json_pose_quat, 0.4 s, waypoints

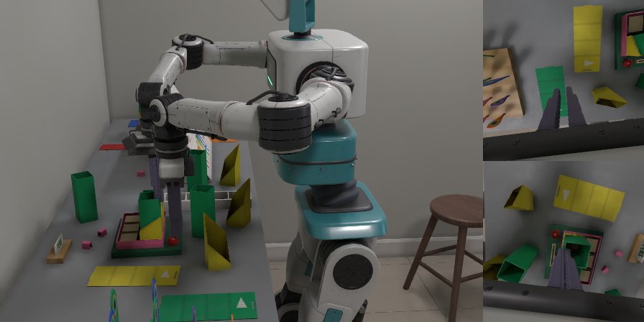R 436 66 144, 0 0 -100, 100 2 0, 0. L 380 300 168, 0 -1 -100, 3 -100 1, 13. Base. Camera 294 1431 719, -5 -94 -34, -100 6 -2
{"right": {"position": [0.436, 0.066, 0.144], "rotation": [0.001, 0.699, 0.715, 0.000], "gripper": 0.000}, "left": {"position": [0.380, 0.300, 0.168], "rotation": [0.003, 1.000, 0.015, 0.000], "gripper": 0.013}, "base": [0.000, 0.000, 0.000]}

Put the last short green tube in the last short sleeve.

{"right": {"position": [0.440, 0.063, 0.124], "rotation": [-0.002, 0.700, 0.715, -0.001]}, "left": {"position": [0.380, 0.299, 0.168], "rotation": [0.001, 1.000, 0.015, -0.002]}}
